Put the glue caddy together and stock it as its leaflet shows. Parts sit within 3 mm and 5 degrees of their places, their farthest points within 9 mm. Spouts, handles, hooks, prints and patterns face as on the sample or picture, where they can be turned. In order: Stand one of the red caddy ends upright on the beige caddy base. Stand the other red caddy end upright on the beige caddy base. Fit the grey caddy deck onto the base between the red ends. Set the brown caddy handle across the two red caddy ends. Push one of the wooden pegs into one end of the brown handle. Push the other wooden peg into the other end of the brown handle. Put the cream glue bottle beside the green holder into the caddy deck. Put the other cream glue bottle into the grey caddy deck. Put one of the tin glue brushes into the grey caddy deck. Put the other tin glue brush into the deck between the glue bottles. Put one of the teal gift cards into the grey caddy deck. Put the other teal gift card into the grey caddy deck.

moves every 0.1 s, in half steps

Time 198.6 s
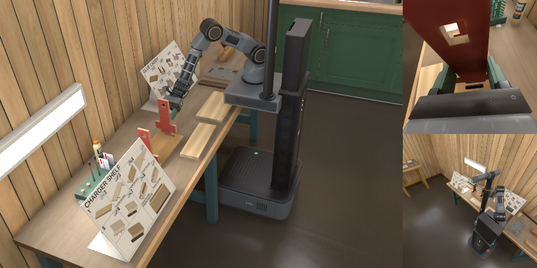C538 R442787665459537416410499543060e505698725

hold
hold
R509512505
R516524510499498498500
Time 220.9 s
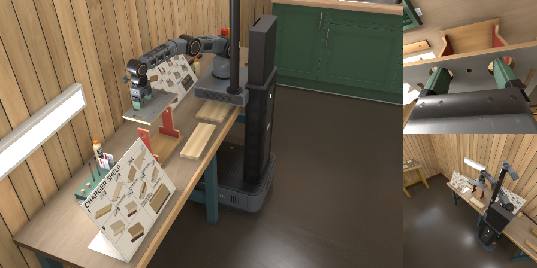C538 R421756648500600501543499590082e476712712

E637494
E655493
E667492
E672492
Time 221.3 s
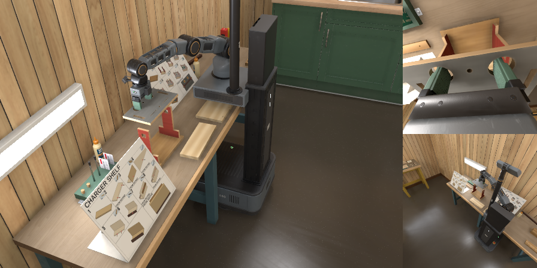C538 R421756648500600501543499590082e476712712

E669492
E659493
E642494
E619495
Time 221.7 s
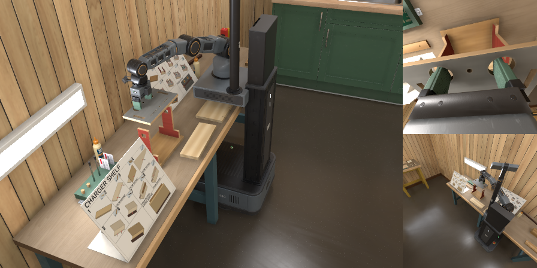C538 R421756648500600501543499590082e476712712

E591496
E558497
hold
hold
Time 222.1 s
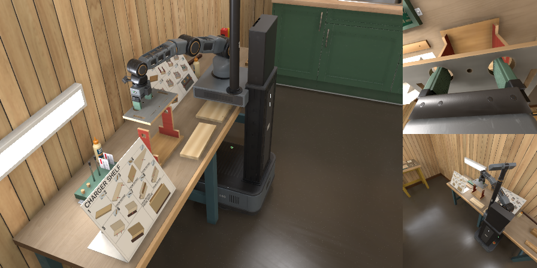C538 R421756648500600501543499590082e476712712

hold
hold
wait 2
R502496501
R512490501
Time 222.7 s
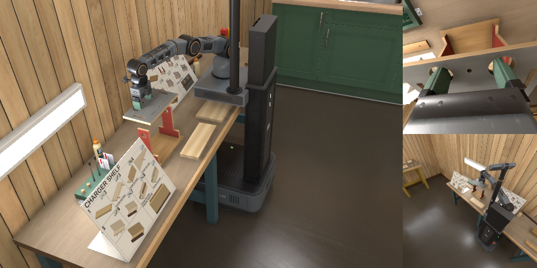C538 R421756648500600501543499590082e476711712

R524482500
R545472502
R555466504
R560466508
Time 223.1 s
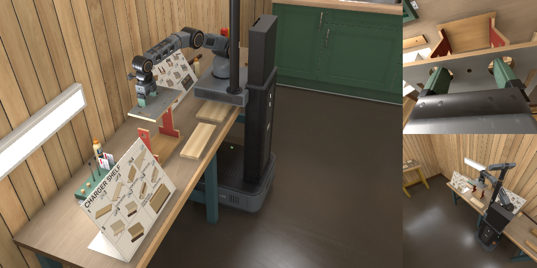C538 R427752648500600501543499590082e481701715

R555472509498500499500
R540486506
R525500503
R512504501500500500500
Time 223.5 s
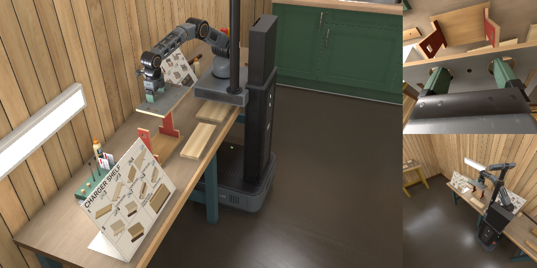C538 R437748649500600500543500590082e487692718

hold
hold
hold
hold
hold
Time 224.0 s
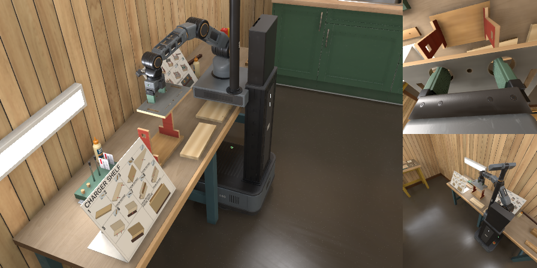C538 R438748649499600500543500590082e488691718

R490510498
R478522492498498499500
R468536490
R462542488
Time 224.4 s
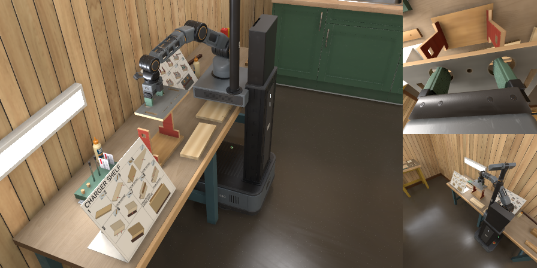C538 R434753648499600500542500591082e485696716

R460544487
R460542487
R469536493500498500500
R477528501
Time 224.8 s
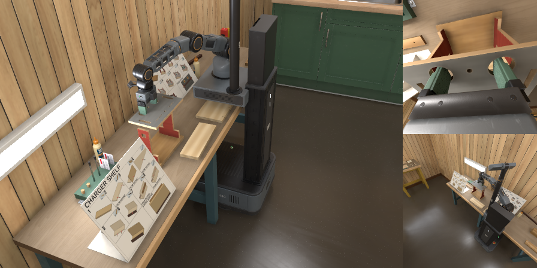C538 R426762645499600500542500591082e479707712

R484522506
R488518506
R492512504
hold
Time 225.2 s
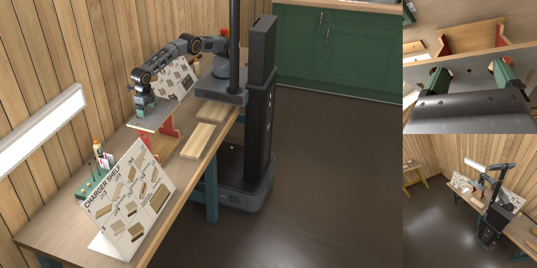C538 R423766646499600500542500591082e477710712

hold
hold
hold
R503498499501500503500
R504500501503500507500
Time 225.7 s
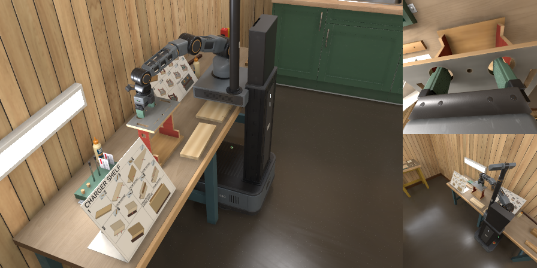C538 R423766646497600501542501591082e477709712

R504502501505500511500
R504502501505500511500
R503504499504500508500
R503506499502500504500
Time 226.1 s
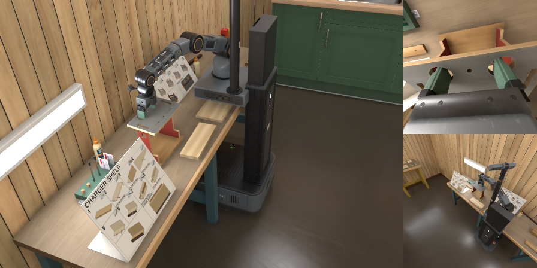C538 R424768646490599504542500591082e480707711

R502510501
R499508502500500500500
R495504504
R495504504
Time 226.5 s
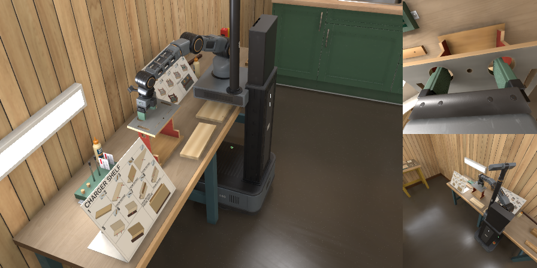C538 R423769646490599504542500591082e480708711

R496502502499500497500
R499502502498500496500
R499502502498500496500
R499502502498500496500
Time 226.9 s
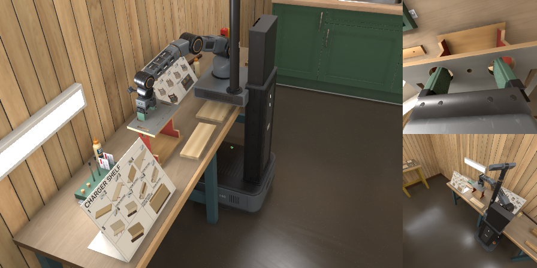C538 R423770646492600503542500591082e479709711

R499502502498500496500
R499502502498500496500
R499502502498500496500
R499502502498500496500
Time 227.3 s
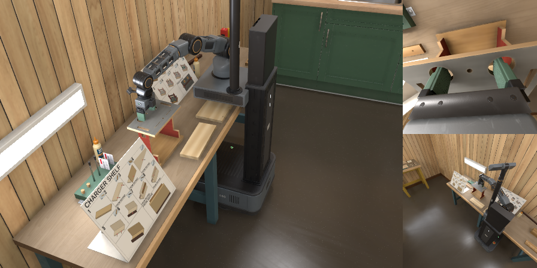C538 R423771646495600502542500591082e478709711

R500504500498500496500
R500504500498500496500
R502504501496500495500
R502504501496500495500
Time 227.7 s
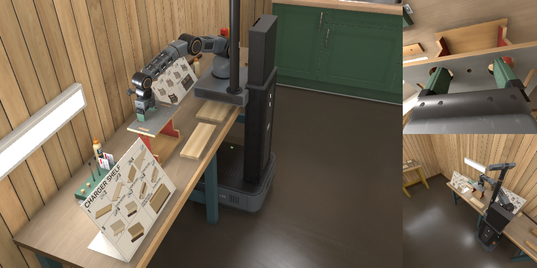C538 R423772646498600500542501591082e477710712

hold
hold
hold
R502516501
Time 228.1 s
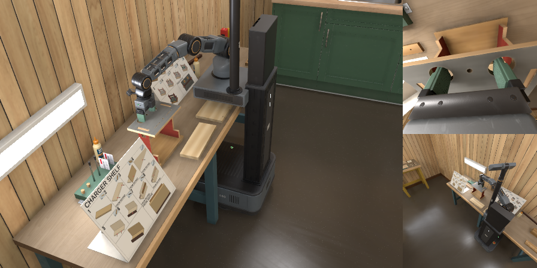C538 R423773646499600499542501591082e477710712

R502534501
R502548501
R503550499
R503552499
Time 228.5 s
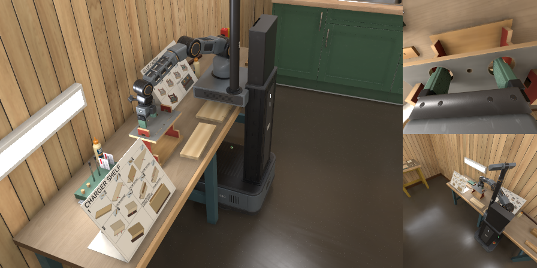C538 R423783647499600500542501591082e476713711

R500554500
R502558501
R502558501
R502558501
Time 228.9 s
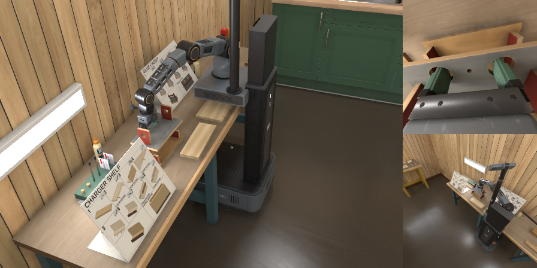C538 R423796647499600500542501591082e475718709

R500556500
R500546500
R500534500
R502524501
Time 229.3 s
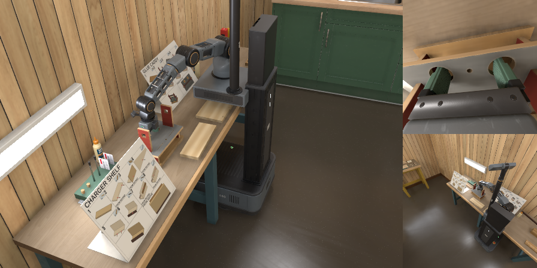C538 R423805647499600499542501591082e474724708

R502516501
R502508501
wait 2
R500500500
R500500500500500500512
hold
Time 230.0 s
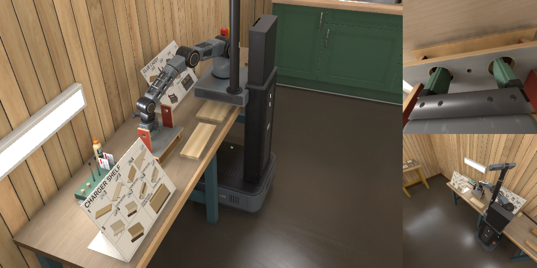C538 R423807647499600499542501591082e474725708

hold
hold
hold
hold
R500496500
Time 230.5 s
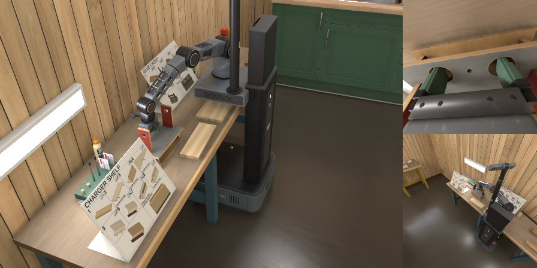C538 R423807647499600500542501591094e474725708

R500486500
R502474501
R502464501
R500460500
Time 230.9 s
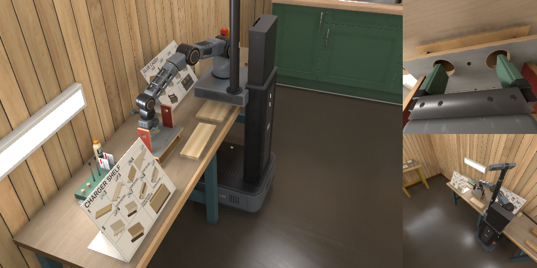C538 R423801647499600499542501591094e474722709

R500466500
R500476500
R502488501
hold
